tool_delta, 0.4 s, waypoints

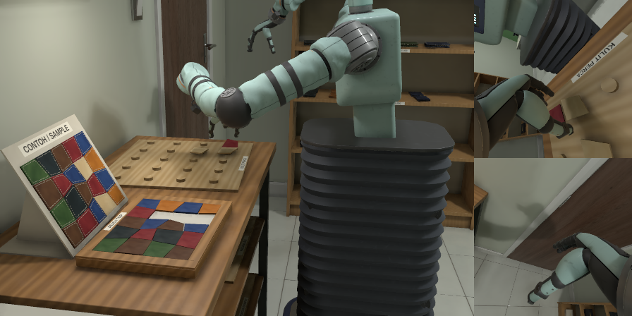R 86 211 1931, 0 100 0, -81 0 58, 81, tips 13 -10 103, 18 89 104, 3 90 105. L -38 413 1532, -8 95 29, -98 -2 -20, 41, tips 12 -2 104, 13 -76 106, 5 -37 62. Base. Camera 486, 0 30 95, 100 0 0

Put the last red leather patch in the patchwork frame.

R499500500500500500500 L425460544513499544499t500500500i500500500m500500500 B500500500
